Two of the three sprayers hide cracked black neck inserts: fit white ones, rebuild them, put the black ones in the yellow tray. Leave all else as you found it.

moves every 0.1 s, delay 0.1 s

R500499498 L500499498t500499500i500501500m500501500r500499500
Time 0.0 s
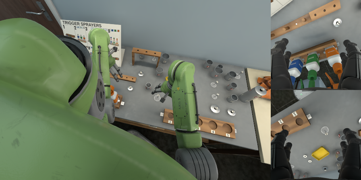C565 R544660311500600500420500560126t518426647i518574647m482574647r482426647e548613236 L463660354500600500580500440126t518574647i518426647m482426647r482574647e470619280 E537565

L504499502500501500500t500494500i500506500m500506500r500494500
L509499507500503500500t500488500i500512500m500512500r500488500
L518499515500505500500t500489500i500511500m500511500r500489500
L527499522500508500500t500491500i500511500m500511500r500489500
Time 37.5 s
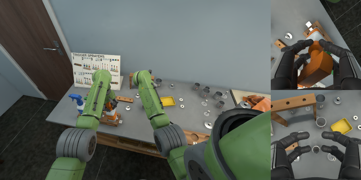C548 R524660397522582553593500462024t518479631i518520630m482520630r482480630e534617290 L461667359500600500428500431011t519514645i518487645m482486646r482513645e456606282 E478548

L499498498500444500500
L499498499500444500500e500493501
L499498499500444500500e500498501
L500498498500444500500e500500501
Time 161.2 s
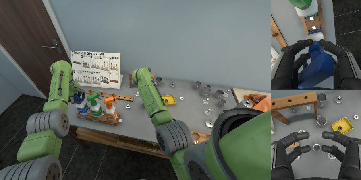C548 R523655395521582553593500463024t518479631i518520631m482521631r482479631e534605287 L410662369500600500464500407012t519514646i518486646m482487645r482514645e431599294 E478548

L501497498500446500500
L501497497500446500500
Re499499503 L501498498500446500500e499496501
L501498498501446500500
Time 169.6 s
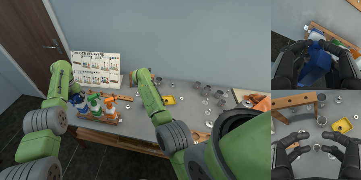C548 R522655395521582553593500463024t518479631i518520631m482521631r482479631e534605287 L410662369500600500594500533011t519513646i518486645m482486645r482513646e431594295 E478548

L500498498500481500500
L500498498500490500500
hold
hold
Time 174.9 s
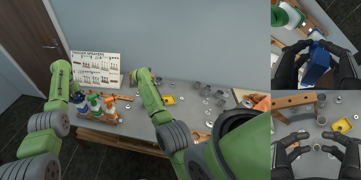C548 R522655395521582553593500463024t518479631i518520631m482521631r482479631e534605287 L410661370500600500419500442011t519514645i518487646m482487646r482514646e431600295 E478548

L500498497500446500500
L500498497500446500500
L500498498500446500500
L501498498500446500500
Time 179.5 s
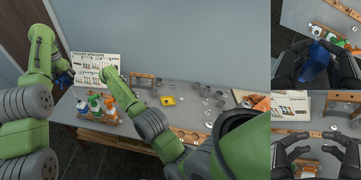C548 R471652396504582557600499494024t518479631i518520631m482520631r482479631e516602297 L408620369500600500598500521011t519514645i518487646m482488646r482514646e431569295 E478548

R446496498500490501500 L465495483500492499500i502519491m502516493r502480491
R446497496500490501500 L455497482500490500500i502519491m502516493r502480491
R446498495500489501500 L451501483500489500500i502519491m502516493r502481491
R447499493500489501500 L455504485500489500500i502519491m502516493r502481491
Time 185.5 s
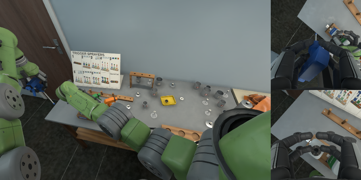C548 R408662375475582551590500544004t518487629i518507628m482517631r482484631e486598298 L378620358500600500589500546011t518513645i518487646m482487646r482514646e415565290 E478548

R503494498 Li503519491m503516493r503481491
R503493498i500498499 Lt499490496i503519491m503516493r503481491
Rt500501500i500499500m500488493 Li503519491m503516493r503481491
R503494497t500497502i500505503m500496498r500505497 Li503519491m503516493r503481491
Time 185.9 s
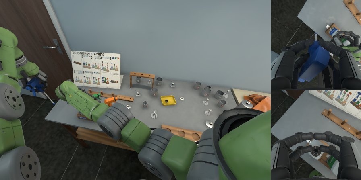C548 R408661375475582552590499544000t518490627i518503625m482515630r482485631e487598298 L378620358500600500589500546011t518513645i518487646m482487646r482514646e416565289 E478548

R503498496t500498502i500504504m500496499r500504499 Li503519491m503516493r503481491
Rt500499503i500508504m500498501r500502501 Li503519491m503516493r503481491
Ri500506503 Li503519491m503516493r503481491
Li503519491m503516493r503481491
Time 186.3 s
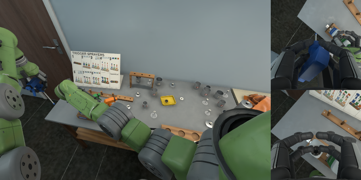C548 R408660375475582552590500544005t518488630i518509629m482513631r482487631e487597298 L378620358500600500589500546011t518513645i518487646m482487646r482514646e415565290 E478548

Li503519491m503516493r503481491
Rm500498500 Li503519491m503516493r503481491
Li503519491m503516493r503481491
Rt500499500i500502500m500499500r500501499 Li503519491m503516493r503481491
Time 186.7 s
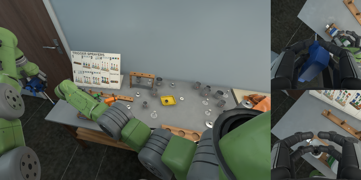C548 R408660375475582551590500544007t518488631i518512631m482513631r482487632e487597298 L378620358500600500589500546011t518513645i518487646m482487646r482514646e415565290 E478548

Rt500493500i500507500m500506500r500494499 Li503519491m503516493r503481491
Rt500489500i500511500m500512499r500489498e500504501 Li503519491m503516493r503481491
Rm500512499r500488498 Li503519491m503516493r503481491
Rm500506500r500492500 Li503519491m503516493r503481491
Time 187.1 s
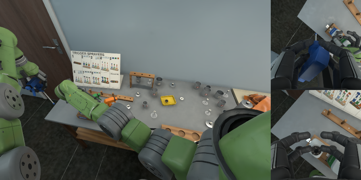C548 R408660375475582551590500544023t518480631i518520631m482520631r482480630e487597298 L378619358500600500589500546011t518513645i518487646m482487646r482514646e415565290 E478548

Rr500498501 Li503519491m503516493r503481491
R503499498r500501501 Li503519491m503516493r503481491
R503500497 Li503519491m503516493r503481491
R503501496 Li503519491m503516493r503481491
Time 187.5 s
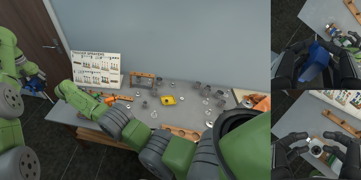C548 R408660375475582551590500544030t518477631i518523631m482524631r482476631e487598298 L378619358500600500589500546011t518513645i518487646m482487646r482514646e415564290 E478548

R503501495 Li503519491m503516493r503481491
R504501495 Li503519491m503516493r503481491
R504500496 Li503519491m503516493r503481491
R502499497 Li503519491m503516493r503481491
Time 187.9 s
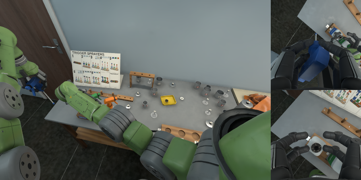C548 R409660373475582551590500544030t518477631i518523631m482523631r482477631e488599297 L378619358500600500589500546011t518513645i518487646m482487646r482514646e415565290 E478548

R502500498 Li503519491m503516493r503481491
Li503519491m503516493r503481491
Li503519491m503516493r503481491
Li503519491m503516493r503481491
Li503519491m503516493r503481491
Li503519491m503516493r503481491
Rt500502500i500498500m500498500r500502500 Li503519491m503516493r503481491
Rt500507500i500493500m500492500r500507500 Li503519491m503516493r503481491
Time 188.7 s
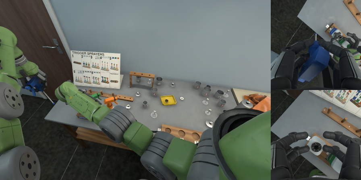C548 R409661373475582551590500544030t518477631i518523631m482523631r482477631e488600297 L378619358500600500589500546011t518513645i518487646m482487646r482514646e415565290 E478548

R503500498t500506500i500494500m500494500r500506500e500504501 Li503519491m503516493r503481491
Rt500503498i500495497m500495497r500505497 Li503519491m503516493r503481491
R502500499t500502498i500494497m500494497r500506497 Li503519491m503516493r503481491
Rm500495497 Li503519491m503516493r503481491
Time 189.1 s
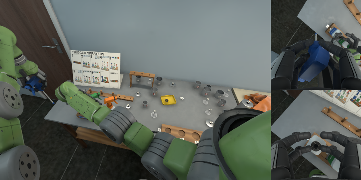C548 R409660373475582551590500544017t518483630i518517629m482518630r482482630e489600296 L378618358500600500589500546011t518513645i518487646m482487646r482514646e415564290 E478548

Rt500503499i500496498m500494497r500507497 Li503519491m503516493r503481491
Ri500497499m500493497r500508497 Li503519491m503516493r503481491
Rt500502499i500497499m500492497r500509496 Li503519491m503516493r503481491
Rt500502499i500497499m500491496 Li503519491m503516493r503481491
Rt500502499i500497499r500510495 Li503519491m503516493r503481491
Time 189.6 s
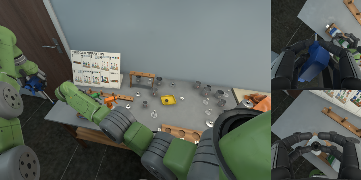C548 R409660373475582551590500544008t518486628i518511627m482517630r482482630e488600296 L378618358500600500589500546011t518513645i518487646m482487646r482514646e415564290 E478548

Ri500497499m500490495r500511494 Li503519491m503516493r503481491
Rt500502500i500497499m500489495r500512494 Li503519491m503516493r503481491
Rt500502499m500488494r500513493 Li503519491m503516493r503481491
R502498499t500502499i500498499r500514493 Li503519491m503516493r503481491
R502497499i500498498m500487493r500514492 Li503519491m503516493r503481491
R502496499t500501499i500497498m500486492r500515491 Li503519491m503516493r503481491
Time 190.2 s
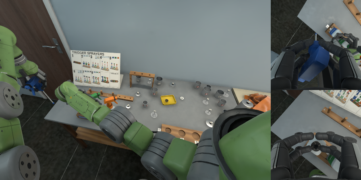C548 R409660373475582551590500544001t518490626i518506625m482517630r482482630e488600296 L378618358500600500589500546011t518513645i518487646m482487646r482514646e415564290 E478548

R502495499t500502499m500485492r500516491 Li503519491m503516493r503481491
R502493499 Li503519491m503516493r503481491
R503494498t500501500 Li503519491m503516493r503481491
R502495499 Li503519491m503516493r503481491
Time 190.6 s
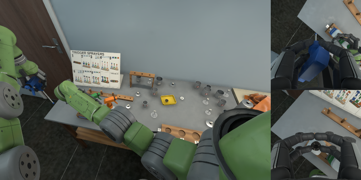C548 R409658373475582551590500544000t518491626i518505624m482516629r482482630e489600296 L378618358500600500589500546011t518513645i518487646m482487646r482514646e415564290 E478548

R502495499 Li503519491m503516493r503481491
R502494499 Li503519491m503516493r503481491
R502494499 Li503519491m503516493r503481491
R501494499 Li503519491m503516493r503481491
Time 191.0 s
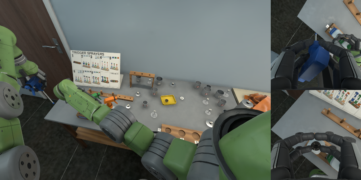C548 R409657373475582551590500544000t518491626i518505624m482516629r482482630e489599296 L378618358500600500589500546011t518513645i518487646m482487646r482514646e415564290 E478548

Li503519491m503516493r503481491
Re500504501 Li503519491m504516493r503481491
Li503519491m504516493r503481491
Li503519491m504516493r503481491
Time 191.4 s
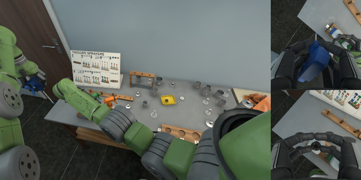C548 R409656373475582551590500544000t518491626i518505624m482516629r482482630e489599296 L378618358500600500589500546011t518513645i518487646m482487646r482514646e415564290 E478548

Li503519491m504516493r503481491
R503499499e499494502 Li503519491m504516493r503481491
R506497504 Li503519491m504516493r503481491
R510495511 Li504519491m504516493r503481491
R515494518500501500500 Li504519491m504516493r504481491
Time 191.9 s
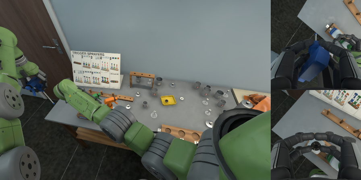C548 R410657373475582551590500544000t518491626i518505624m482516629r482482630e489599296 L378620358500600500589500546011t518513645i518487646m482487646r482514646e415565290 E478548

R519492523500502501500 Li504519491m504516493r504481491
R526491528500502501500 Li504519491m504516493r504481491
R532490530500503500500 Li504519491m504516493r504481491
R539489531500504500500 Li504519491m504516493r504481491
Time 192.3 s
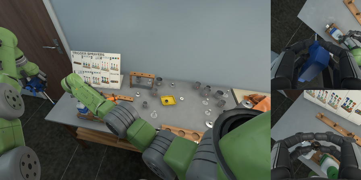C548 R417654383475582552590500543000t518491626i518505624m482516629r482482630e492598301 L378620358500600500589500546011t518513645i518487646m482487646r482514646e415565290 E478548

R546491530500504500500 Li504519491m504516493r504481491
R551493527500504500500 Li504519491m504516493r504481491
R554495523500505500500 Li504519491m504516493r504481491
R555497518500506500500 Li504519491m504516493r504481491
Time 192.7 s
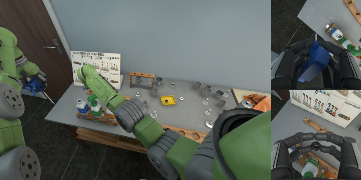C548 R434651396478582553593500538000t518491626i518505624m482516629r482482630e501599305 L378620358500600500589500546011t518513645i518487646m482487646r482514646e415565290 E478548

R557499515500506499500 Li504519491m504516493r504481491
R557501511501506499500 Li504519491m504516493r504481491
R558503507500507500500 Li504519491m504516493r504481491
R558505504500507500500 Li504519491m504516493r504481491
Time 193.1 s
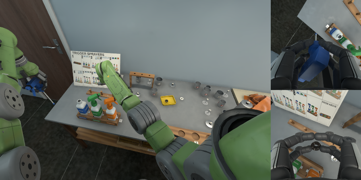C548 R454650402482582554595500531000t518491626i518505624m482516629r482482630e512604305 L378620358500600500589500546011t518513645i518487646m482487646r482514646e415565290 E478548

R558506502500507500500 Li504519491m504516493r504481491
R557508499500508499500 Li504519491m504516493r504481491
R557508498500508499500 Li504519491m504516493r504481491
R557510497500508499500 Li504519491m504516493r504481491
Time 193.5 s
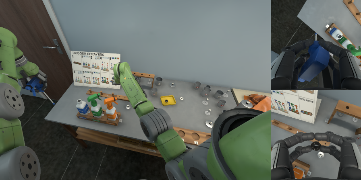C548 R480653404488582556598501520000t518491626i518505624m482516629r482482630e523609300 L378620358500600500589500546011t518513645i518487646m482487646r482514646e415565290 E478548

R556511496500508500500 Li504519491m504516493r504481491
R556513494500509500500 Li504519491m504516493r504481491
R556513493500509499500 Li504519491m504516493r504481491
R556514493500510499500 Li504519491m504516493r504481491
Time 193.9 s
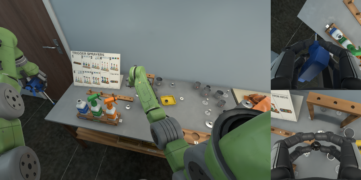C548 R504658403494582557600501509000t518491626i518505624m482516629r482482630e532614294 L378620358500600500589500546011t518513645i518487646m482487646r482514646e415565290 E478548

R555516493500510500500 Li504519491m504516493r504481491
R554517494500511500500 Li504519491m504516493r504481491
R554518494500511499500 Li504519491m504516493r504481491
R554519494500512499500 Li504519491m504516493r504481491
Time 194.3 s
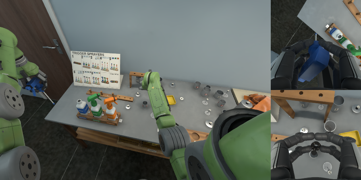C548 R527664401502582557600501495000t518491626i518505624m482516629r482482630e539618289 L377620358500600500589500546011t518513645i518487646m482487646r482514646e415565290 E478548

R553521495500512500500 Li504519491m504516493r504481491
R552522497500513500500 Li504519491m504516493r504481491
R551524499500514499500 Li504519491m504516493r504481491
R550526502500516499500 Li504519491m504516493r504481491
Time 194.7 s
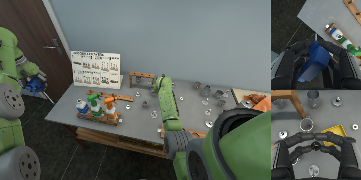C548 R549673400512582556598501478000t518491626i518505624m482516629r482482630e543622287 L377620358500600500589500546011t518513645i518487646m482487646r482514646e415565290 E478548

R548528505500517499500 Li504519491m504516493r504481491
R541527509501517499500 Li504519491m504516493r504481491
R532525512501515499500 Li504519491m504516493r504481491
R521518511501512500500 Li504519491m504516493r504481491
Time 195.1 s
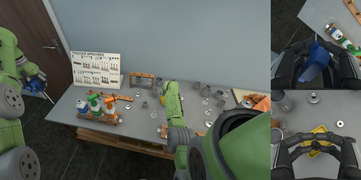C548 R569685402525582551590500456000t518491626i518505624m482516629r482482630e547624293 L377620358500600500589500546011t518513645i518487646m482487646r482514646e414565290 E478548

R512511507500508500500 Li504519491m504516493r504481491
R506505503500504499500 Li504519491m504516493r504481491
Li504519491m504516493r504481491
R500499500501501500500 Li504519491m504516493r504481491
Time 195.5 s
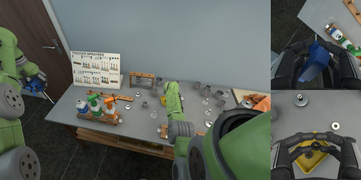C548 R575691405531582548584500445000t518491626i518505624m482516629r482482630e548624299 L377620358500600500589500546011t518513645i518487646m482487646r482514646e414565290 E478548

Li504519491m504516493r504481491
R500499499500500500500 Li504519491m504516493r504481491
Li504519491m504516493r504481491
Re500492504 Li504519491m504516493r504481491
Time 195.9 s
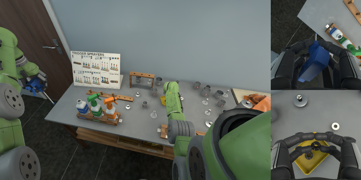C548 R576691406532582548583500444000t518491626i518505624m482516629r482482630e548625300 L377620358500600500589500546011t518513645i518487646m482487646r482514646e414565290 E478548

R500503499 Li504519491m504516493r504481491
R500507499 Li504519491m504516493r504481491
R500512498 Li504519491m504516493r504481491
R500511499 Li504519491m504516493r504481491
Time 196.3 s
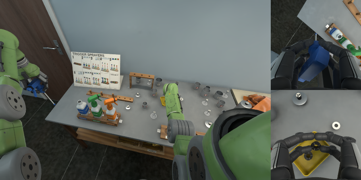C548 R576695406532582547583500444000t518491626i518505624m482516629r482482630e548625301 L377622358500600500589500546011t518513645i518487646m482487646r482514646e414566290 E478548

R500511499 Li504519491m504516493r504481491
R500509499 Li504519491m504516493r504481491
R500504499 Li504519491m504516493r504481491
Li504519491m504516493r504481491
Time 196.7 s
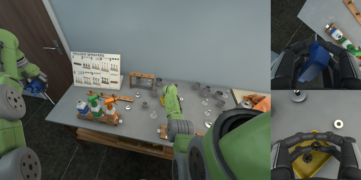C548 R576700406532582548583500445000t518491626i518505624m482516629r482482630e549626302 L377621358500600500589500546011t518513645i518487646m482487646r482514646e414566290 E478548

Li504519491m504516493r504481491
Li504519491m504516493r504481491
Li504519491m504516493r504481491
Li504519491m504516493r504481491
R499499499 Li504519491m504516493r504481491
R498499499 Li504519491m504516493r504481491
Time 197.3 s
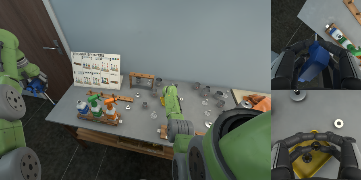C548 R576700406532582548583500445000t518491626i518505624m482516629r482482630e549626302 L377621358500600500589500546011t518513645i518487646m482487646r482514646e415566290 E478548

Li504519491m504516493r504481491
Li504519491m504516493r504481491
Li504519491m504516493r504481491
Li504519491m504516493r504481491
Rt500500501i500500501m500487493r500515492 Li504519491m504516493r504481491
Rt500494503i500507503m500494497r500508496 Li504519491m504516493r504481491
Rt500488504i500515505m500504500r500498499 Li504519491m504516493r504481491
Rt500486503i500519505m500509501r500493500 Li504519491m504516493r504481491
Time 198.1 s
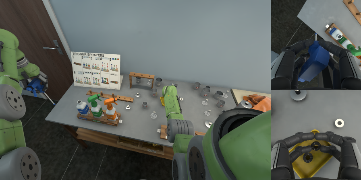C548 R575700406532582548583500444000t518490627i518505625m482516629r482482630e548626302 L377621358500600500589500546011t518513645i518487646m482487646r482514646e414566290 E478548

Rt500490502m500509502r500492501 Li504519491m504516493r504481491
Rm500506501 Li504519491m504516493r504481491
R500496499 Li504519491m504516493r504481491
R500489499r500499500 Li504519491m504516493r504481491
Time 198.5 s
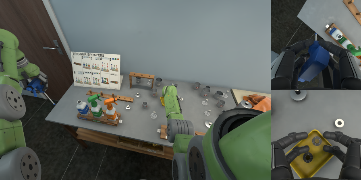C548 R575700406532582548583500445031t518476631i518523630m482524631r482476631e548626302 L377621358500600500589500546011t518513645i518487646m482487646r482514646e415566290 E478548

R502483498500501500500 Li504519491m504516493r504481491
R506483497500503500500 Li504519491m504516493r504481491
R513485497500506500500 Li504519491m504516493r504481491
R524485499500510500500 Li504519491m504516493r504481491
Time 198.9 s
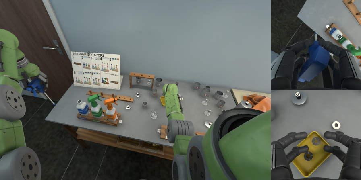C548 R576695405533582547582500443033t518475631i518525630m482525630r482475631e548625301 L377621358500600500589500546011t518513645i518487646m482487646r482514646e415566290 E478548

R534488501500513500500 Li504519491m504516493r504481491
R542497502500516500500 Li504519491m504516493r504481491
R543506504500517500500 Li504519491m504516493r504481491
R534513506500515500500 Li504519491m504516493r504481491
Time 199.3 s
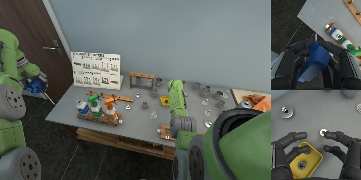C548 R589691406540582541571500430033t518475631i518525630m482525630r482475631e552622306 L377621358500600500589500546011t518513645i518487646m482487646r482514646e415566290 E478548

R521514506500512500500 Li504519491m504516493r504481491
R510511503500508499500 Li504519491m504516493r504481491
R503506501501505499500 Li504519491m504516493r504481491
Li504519491m504516493r504481491
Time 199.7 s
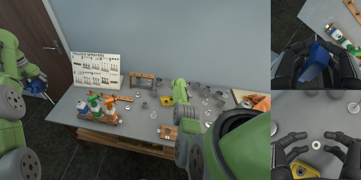C548 R600697408547582533557500418033t518475631i518525630m482525630r482475631e556618316 L377621358500600500589500546011t518513645i518487646m482487646r482514646e414566290 E478548

R499499499500501500500 Li504519491m504516493r504481491
Li504519491m504516493r504481491
Li504519491m504516493r504481491
Li504519491m504516493r504481491
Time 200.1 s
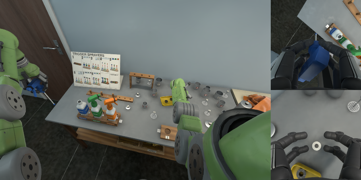C548 R600697409548582532555500417033t518475631i518525630m482525630r482475631e556618318 L377621358500600500589500546011t518513645i518487646m482487646r482514646e415566290 E478548

Li504519491m504516493r504481491
Li504519491m504516493r504481491
R500500498 Li504519491m504516493r504481491
R501504498 Li504519491m504516493r504481491
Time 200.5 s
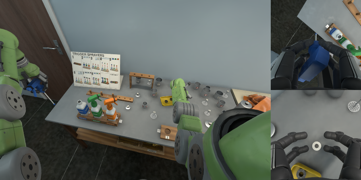C548 R600698409548582532556500417033t518475631i518525630m482525630r482475631e556618318 L377621358500600500589500546011t518513645i518487646m482487646r482514646e414566290 E478548

R502507499 Li504519491m504516493r504481491
R502508499 Li504519491m504516493r504481491
R501506499 Li504519491m504516493r504481491
R500505499 Li504519491m504516493r504481491
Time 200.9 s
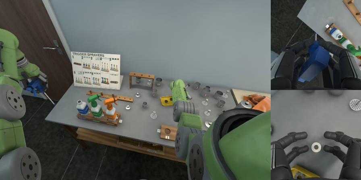C548 R601701409548582531555500417033t518475631i518525630m482525630r482475631e557618319 L377621358500600500589500546011t518513645i518487646m482487646r482514646e414566290 E478548

R500503498 Li504519491m504516493r504481491
Li504519491m504516493r504481491
R500499498 Li504519491m504516493r504481491
Li504519491m504516493r504481491
